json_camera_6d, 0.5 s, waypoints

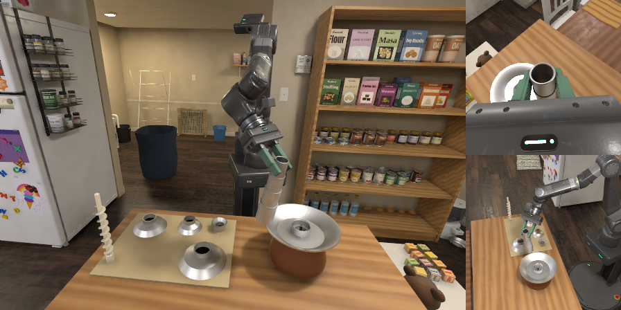R 123 33 578, 49 82 -29, -74 21 -64, 36. Base. Camera 565, 3 -94 -35
{"arm": {"position": [0.123, 0.033, 0.578], "rotation": [0.466, -0.526, -0.712, -0.738, 0.214, -0.640], "gripper": 0.036}, "base": [0.000, 0.000, 0.000]}

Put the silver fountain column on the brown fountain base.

{"arm": {"position": [0.226, 0.033, 0.598], "rotation": [0.465, -0.525, -0.713, -0.732, 0.225, -0.643], "gripper": 0.025}, "base": [0.000, 0.000, 0.000]}
